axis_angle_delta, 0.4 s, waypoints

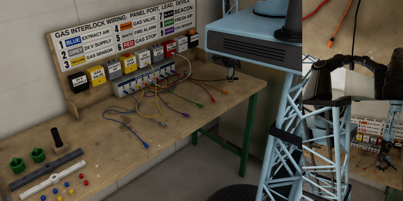R 401 -355 56, -5 -10 -99, 40 -91 7, 0, tips 0 -12 158, 30 121 160, 0 9 160, -30 124 157. Base. Camera -261 834 757, 65 -55 -53, -69 -72 -9

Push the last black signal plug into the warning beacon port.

position: 3.0 -1.7 5.3; rotation: -0.01 0.04 1.00 29.2; gripper: 0.1; thumb: 0.0 0.6 -0.3; index: 0.0 0.5 -0.5; middle: 0.0 -0.9 -0.5; ring: 0.0 0.1 0.0
base: 0.0 0.0 0.1
